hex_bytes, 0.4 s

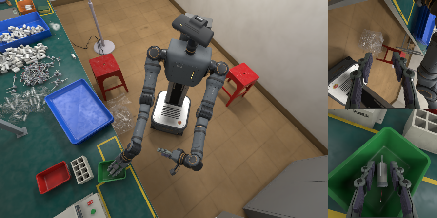R -218 1005 77, -58 67 -47, -73 -16 67, 33. L 76 947 183, -70 63 34, -56 -78 29, 42. Camera 1038, 8 89 45, 100 -9 0

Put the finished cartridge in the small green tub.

9C2850625800800800B148008008018008008009A1
